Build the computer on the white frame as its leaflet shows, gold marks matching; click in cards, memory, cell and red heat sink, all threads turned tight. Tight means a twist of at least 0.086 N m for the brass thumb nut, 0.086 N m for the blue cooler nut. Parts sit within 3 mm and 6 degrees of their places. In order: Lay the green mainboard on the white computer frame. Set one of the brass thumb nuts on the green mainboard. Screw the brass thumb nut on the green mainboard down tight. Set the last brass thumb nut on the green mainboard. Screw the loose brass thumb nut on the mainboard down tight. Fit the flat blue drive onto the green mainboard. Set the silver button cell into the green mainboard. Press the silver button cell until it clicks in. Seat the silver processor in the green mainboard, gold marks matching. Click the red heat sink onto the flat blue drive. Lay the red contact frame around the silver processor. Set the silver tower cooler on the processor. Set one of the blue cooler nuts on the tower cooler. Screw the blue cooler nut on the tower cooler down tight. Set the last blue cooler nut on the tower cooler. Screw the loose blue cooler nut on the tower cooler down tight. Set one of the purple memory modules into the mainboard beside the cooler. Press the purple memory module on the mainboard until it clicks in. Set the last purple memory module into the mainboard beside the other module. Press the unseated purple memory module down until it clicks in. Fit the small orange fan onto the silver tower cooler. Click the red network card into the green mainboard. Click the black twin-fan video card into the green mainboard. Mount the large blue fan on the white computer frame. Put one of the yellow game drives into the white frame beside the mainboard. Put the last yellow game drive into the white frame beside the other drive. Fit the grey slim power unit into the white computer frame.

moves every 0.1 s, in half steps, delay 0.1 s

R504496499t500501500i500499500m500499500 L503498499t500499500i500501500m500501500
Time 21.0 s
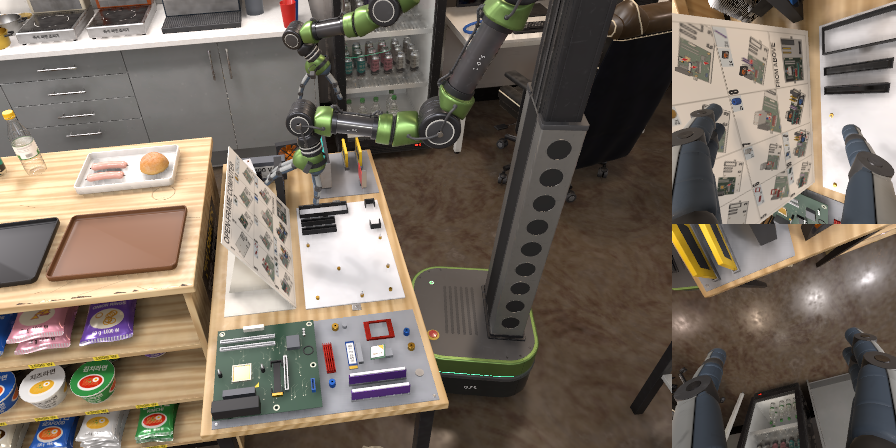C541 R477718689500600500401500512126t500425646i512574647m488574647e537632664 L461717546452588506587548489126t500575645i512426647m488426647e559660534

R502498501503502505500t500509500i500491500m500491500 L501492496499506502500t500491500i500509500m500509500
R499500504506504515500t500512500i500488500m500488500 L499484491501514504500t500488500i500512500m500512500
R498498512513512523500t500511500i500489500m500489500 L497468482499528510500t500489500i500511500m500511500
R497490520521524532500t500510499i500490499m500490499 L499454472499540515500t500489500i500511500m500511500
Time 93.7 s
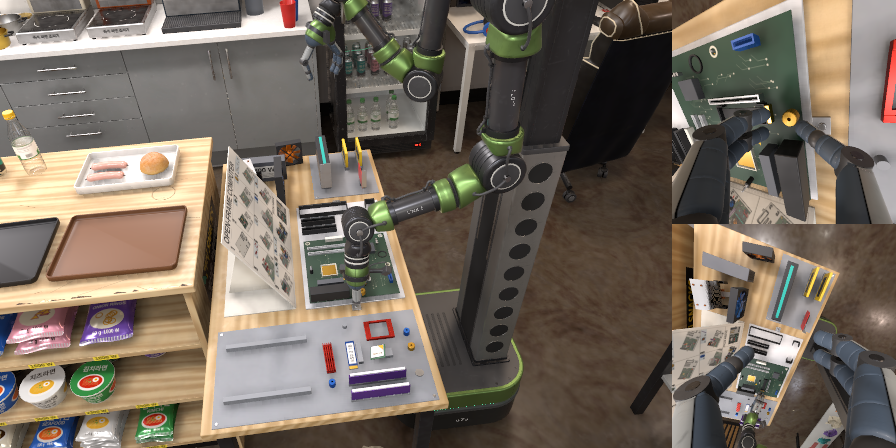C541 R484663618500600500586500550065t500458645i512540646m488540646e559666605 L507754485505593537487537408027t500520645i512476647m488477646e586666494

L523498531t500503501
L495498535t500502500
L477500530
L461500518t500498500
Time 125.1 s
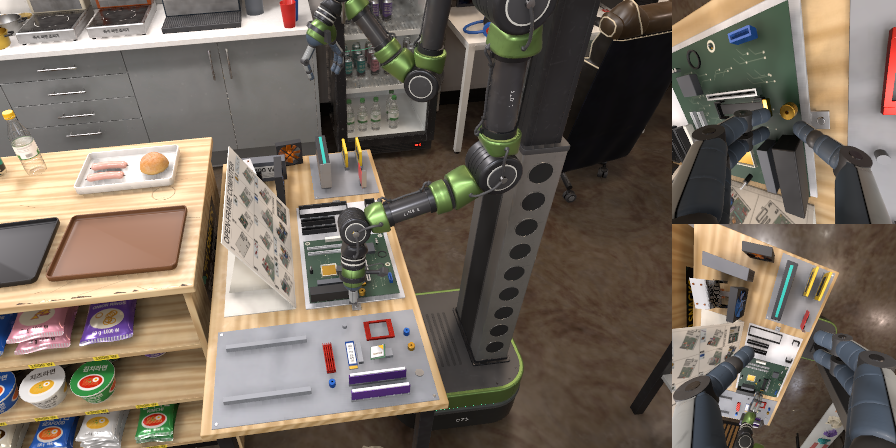C541 R485662618500600500586500550065t500458645i512540646m488540646e559666605 L505754484506593537486538408024t500518644i512477646m488477647e584666494

L544500524t500506502
L517500529
L495500523
L484500511t500501500
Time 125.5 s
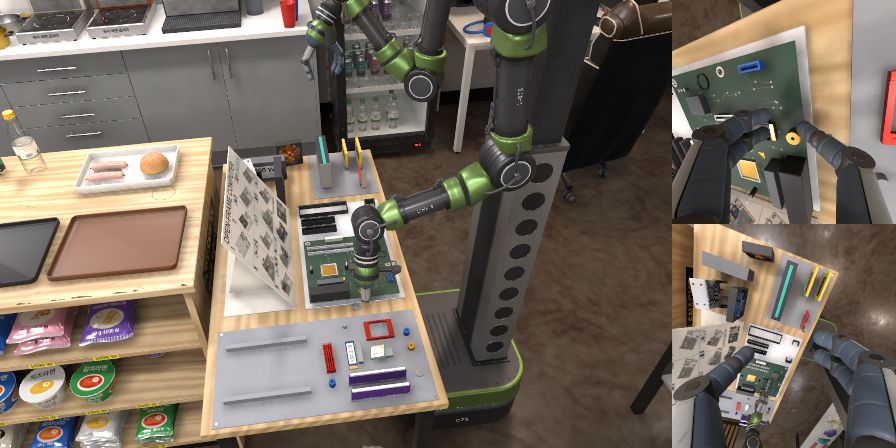C541 R485662618500600500586500550065t500458645i512540646m488540646e559666605 L512754486505593537486537408029t500523645i512477646m488477647e591665495

L479498504
L475498503
L469498504
L468498511
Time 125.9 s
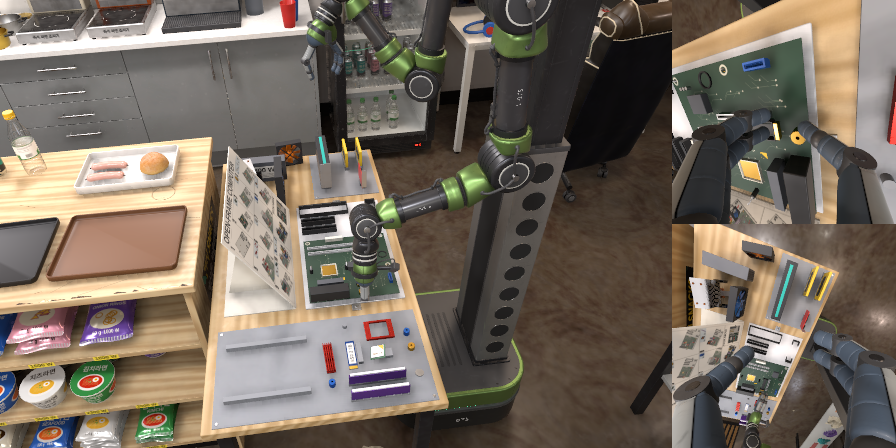C541 R485662617500600500586500550065t500458645i512540646m488540646e559666605 L511754487507593537487537408031t500525645i512477646m488477647e589665494

L469500516
L480502518t500494499
Lt500490499
Lt500488498
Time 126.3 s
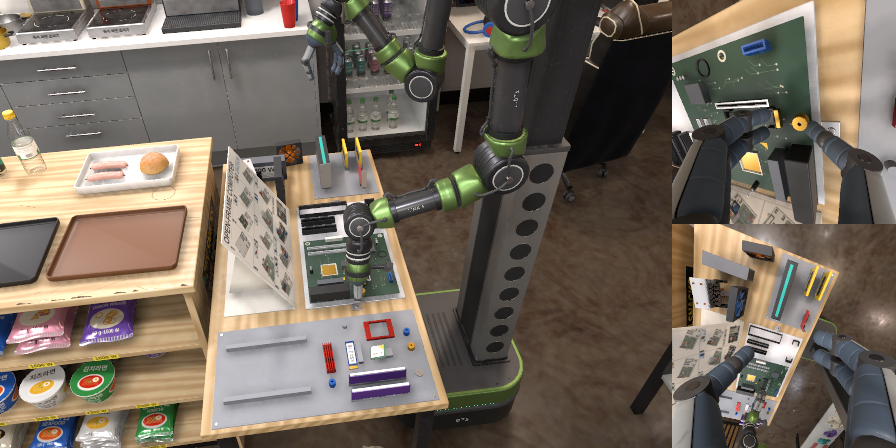C541 R485662617500600500586500550065t500458645i512540646m488540646e559666605 L507754488506593536487537408039t500532646i512477646m488477647e587666494

L495502511t500486498
Lt500484498
Lt500482497
L491502511t500481497
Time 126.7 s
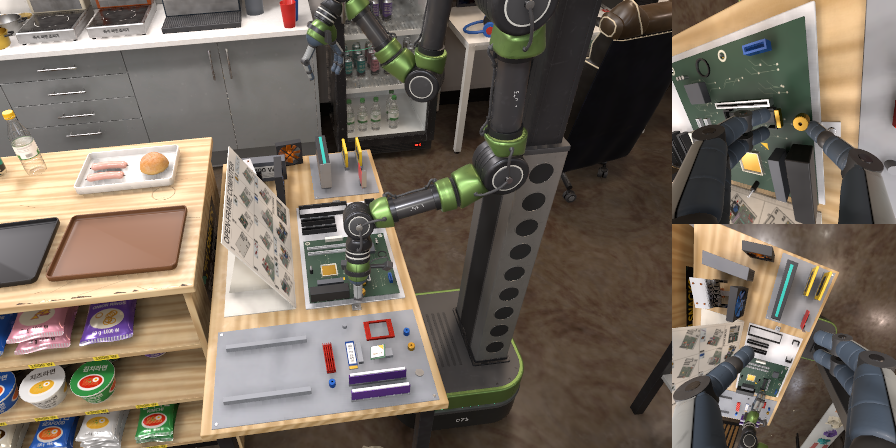C541 R485662617500600500586500550065t500458645i512540646m488540646e559666605 L507754488506593536487536408039t500533647i512477646m488477647e586666494

L483502508t500479496
L477500500t500478495
L476500485t500478495
L487500476t500479494
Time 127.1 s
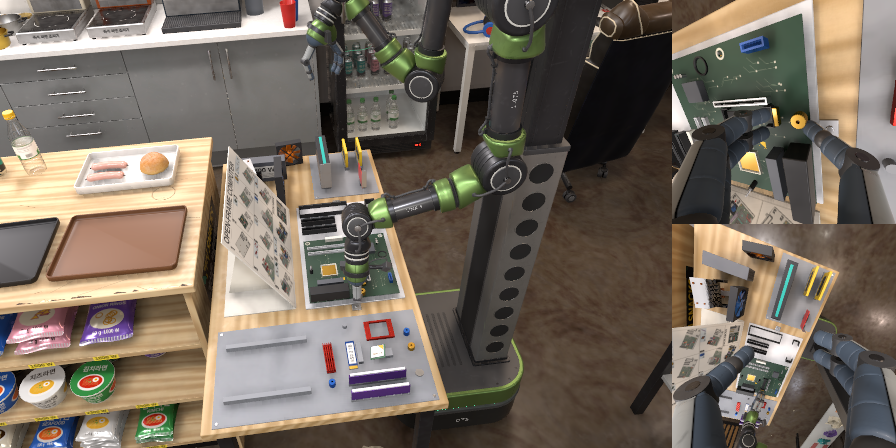C541 R485662617500600500586500550065t500458645i512540646m488540646e559666605 L506754487506593536488536408035t500529647i512477646m488477647e585666494

L504498474
L518498478t500505501
Lt500513504
L511498493t500514504
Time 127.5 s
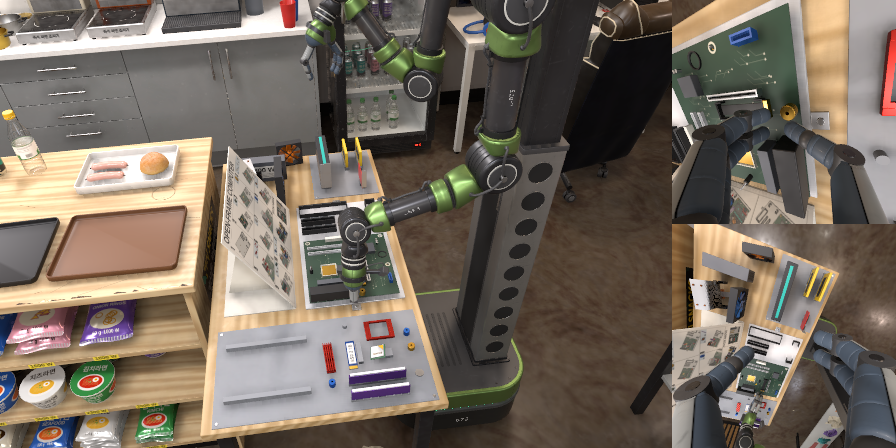C541 R485662618500600500586500550065t500458645i512540646m488540646e559666605 L505754484506593537486537408016t500510642i512477646m488477647e584666494

hold
hold
hold
hold
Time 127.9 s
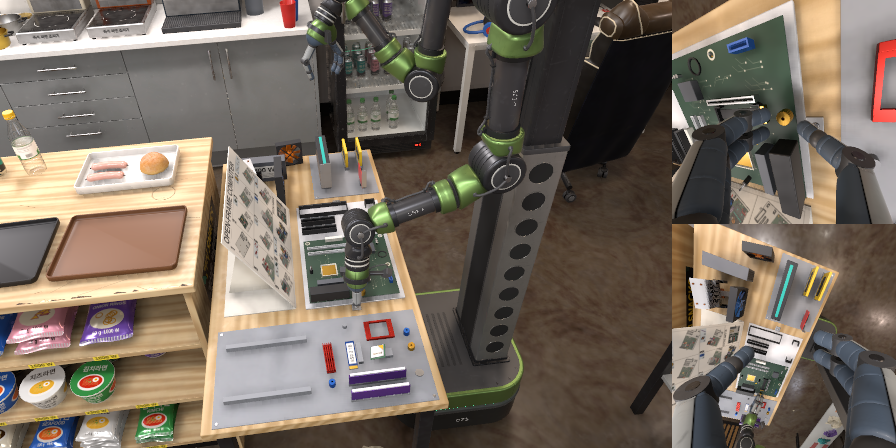C541 R485662618500600500586500550065t500458645i512540646m488540646e559666605 L506754483506593537486538408030t500523646i512477646m488477647e585666494

hold
hold
L504500500494486499500t500496500i500503500m500504500
L506502501485472498500t500495500i500504500m500505500
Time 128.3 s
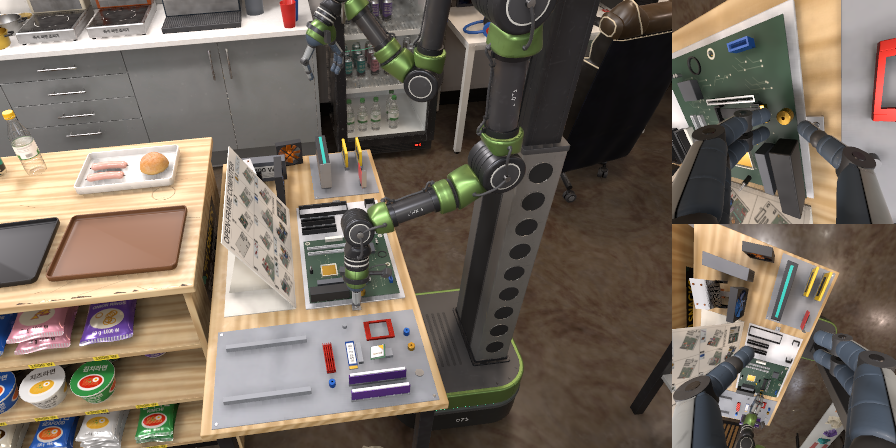C541 R485662618500600500586500550065t500458645i512540646m488540646e559666605 L506754483506593537486538408030t500524646i512477646m488477647e585666494

L509504505477458495500t500495500i500504500m500505500
L507506507472448497500t500496500i500504500m500505500
L507506507470444496500t500499500i500500501m500501500
L509506505470442496500t500493497i500505498m500505498
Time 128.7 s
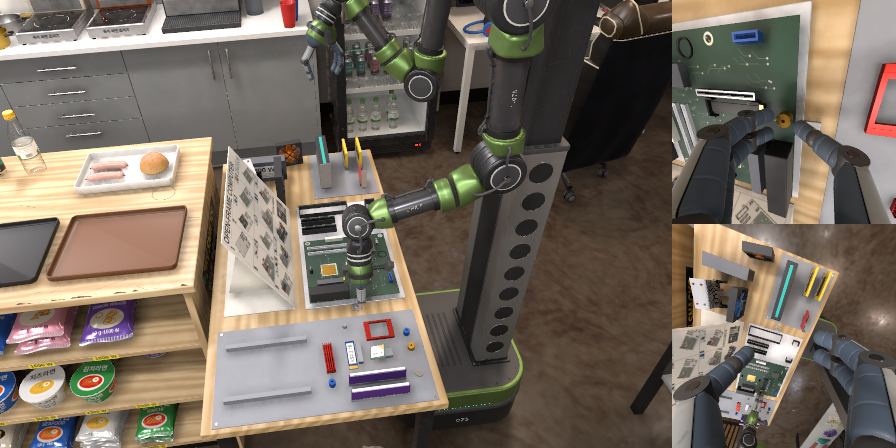C541 R485662618500600500586500550065t500458645i512540646m488540646e559666605 L507755483501596528506528404020t500518646i512481646m488482647e586666494

L507506504474448496500t500499500i500503500m500501500
L507506504478456498500t500495499i500504499m500504499
L505504503483470497500t500491497i500507498m500507498
L503502502489480498500t500501501i500500501m500499501
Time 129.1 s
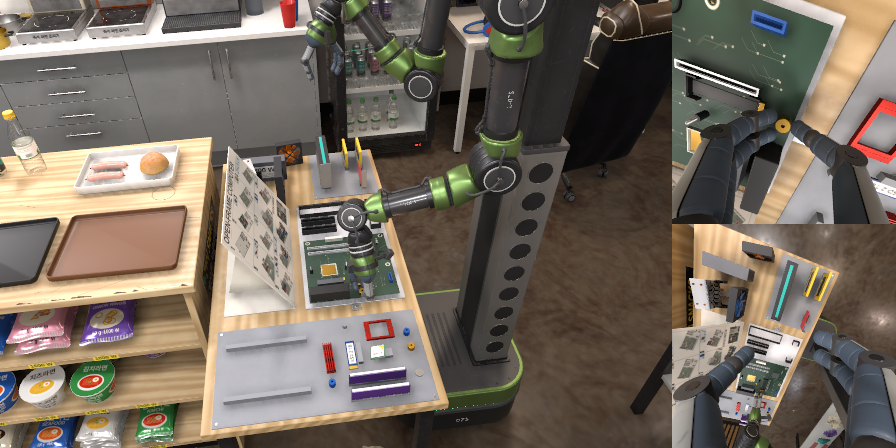C541 R485662618500600500586500550065t500458645i512540646m488540646e559666605 L508756484497599512536512408014t500515645i512485646m488485646e583666493

Lt500503501m500497501
Lt500504501m500496501
Lm500498500
Lt500501500
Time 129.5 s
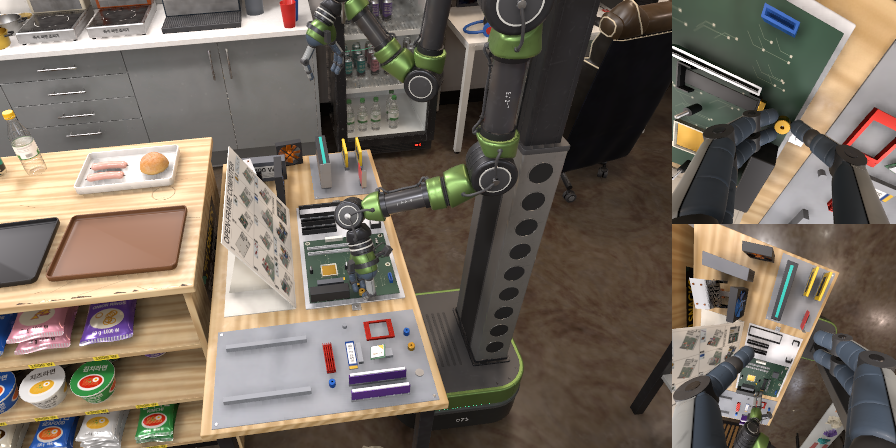C541 R485662618500600500586500550065t500458645i512540646m488540646e559666605 L508756484497600506544507411015t500516645i512485647m488485647e582666493

L503500499500500500500
Lt500499500
Lt500495500i500506500m500505500
hold
Lt500495500i500506500
L502498501t500501500i500501499m500505500
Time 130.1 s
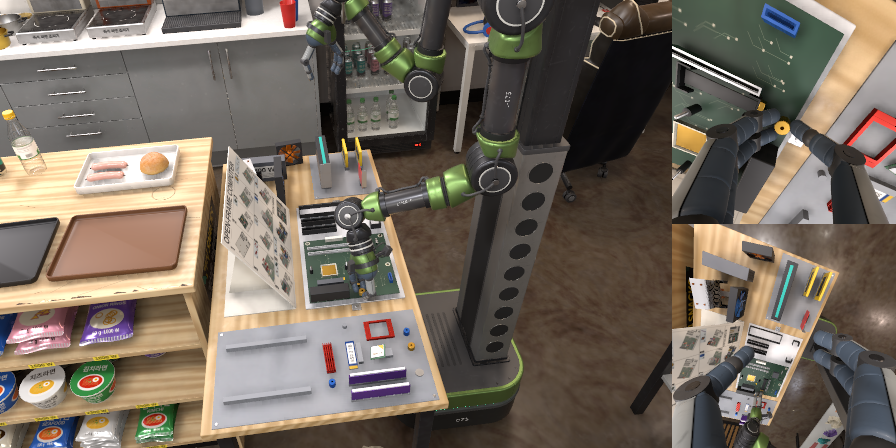C541 R485662618500600500586500550065t500458645i512540646m488540646e559666605 L508756484497600506544507411010t500515646i512488647m488487647e582666493

Lt500490495i500508496m500507497
Lt500480490i500516493m500514494
Lt500472485i500521490m500519490
Lt500474486i500519491
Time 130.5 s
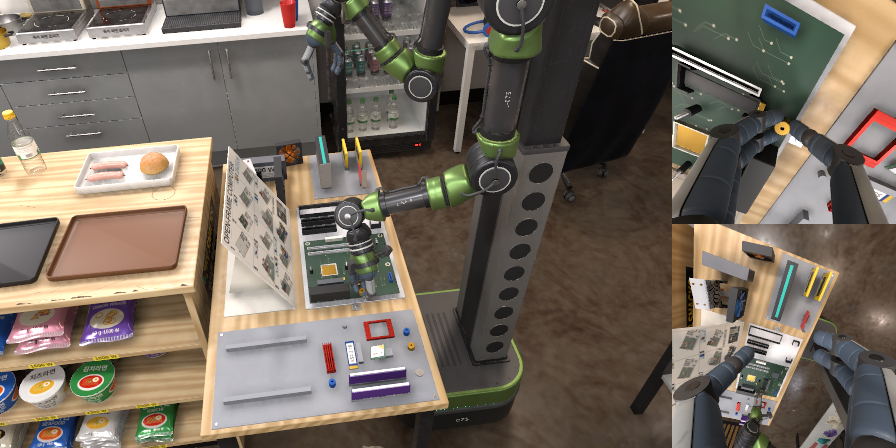C541 R485662618500600500586500550065t500458645i512540646m488540646e559666605 L508756484497600506544507411006t500513645i512491646m488489646e582666493

hold
Lm500519491
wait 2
L502498501500518500500
L502498501500536500500
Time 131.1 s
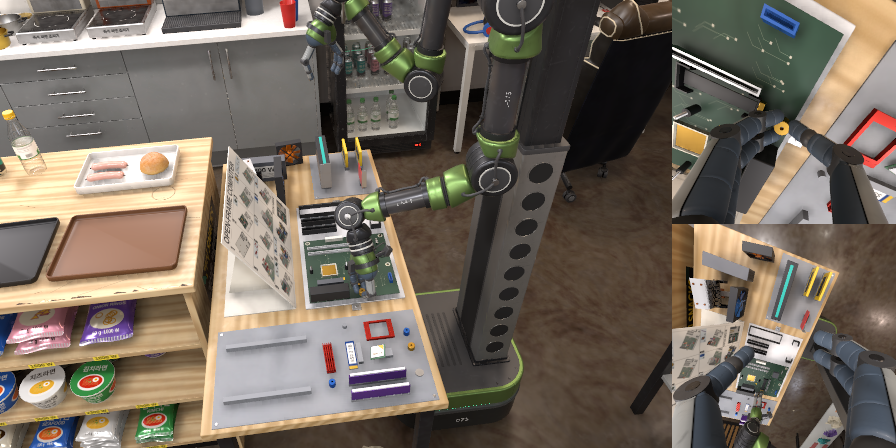C541 R485662618500600500586500550065t500458645i512540646m488540646e559666605 L508756484497600506544507411005t500512645i512491646m488490646e582666493

L500498500500550500500
L500498500500556500500
L500498500500558500500
L501498503499558502500
